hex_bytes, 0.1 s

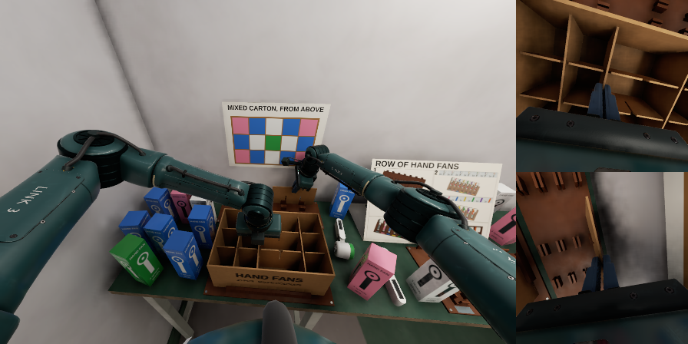R 154 483 542, -19 95 26, 7 -25 96, 6. L 4 468 299, 2 98 21, 100 0 -7, 2. Base. Head 5 36. Camera 575, 0 59 81, 100 0 0

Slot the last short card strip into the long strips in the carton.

800800800800800800FFF7FA80481A800800800FFE800800800800800
